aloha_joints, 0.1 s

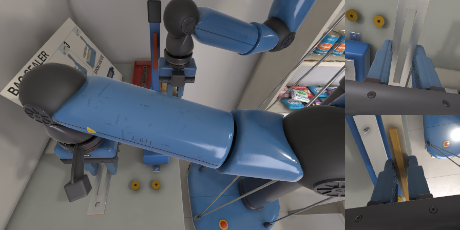R joints -19 -6 115 0 -109 -71, 373 -116 164, 0 0 -100, -100 1 0, 19. L joints -14 21 78 0 -99 -76, 547 95 146, 0 0 -100, 100 -1 0, 31. Torso joints 820. Base. Camera 423 260 518, -8 -65 -76, -100 7 5
[-0.253, 0.360, 1.365, 0.001, -1.722, -1.329, 0.33, -0.328, -0.111, 2.013, -0.002, -1.900, -1.238, 0.20, 0.820, 0.000, 0.000, 0.000]

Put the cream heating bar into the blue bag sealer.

[-0.253, 0.359, 1.367, 0.001, -1.724, -1.329, 0.00, -0.348, 0.016, 1.925, 0.002, -1.937, -1.217, 0.00, 0.820, 0.000, 0.000, 0.000]
